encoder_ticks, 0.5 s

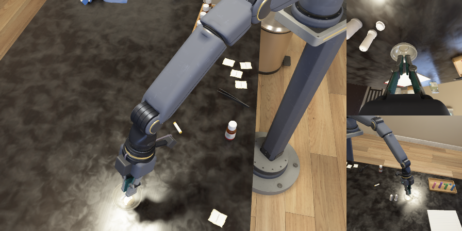R joints -7 78 1 45 -1 37 0, 764 86 63, 33 4 -94, -13 99 0, 5. Camera 844 403 764, -33 -50 -80, -83 55 -1
1966,2939,2056,2561,2039,2474,2054,5

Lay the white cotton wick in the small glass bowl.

1968,2986,2059,2528,2038,2461,2046,11
